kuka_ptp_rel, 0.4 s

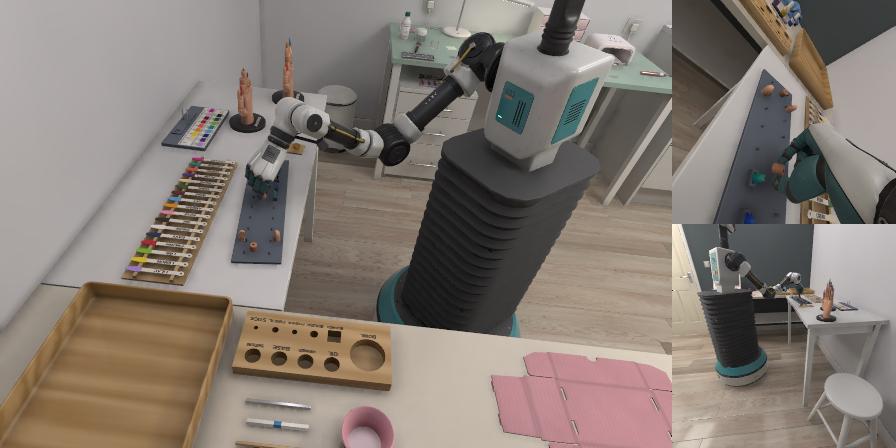R joints 45 9 84 21 -84 -44, 653 -267 820, 18 -22 -96, 76 65 -1, 5, tips 15 31 124, 16 59 126, 7 44 67, -10 42 60, -22 41 54. Torso joints 247. Base. Camera 1004 558 1516, -44 -60 -66, -85 53 8

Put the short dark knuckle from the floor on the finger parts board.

PTP_REL {A1 -9.29, A2 1.03, A3 10.23, A4 4.48, A5 9.44, A6 -23.40}
GRIP(0.6)
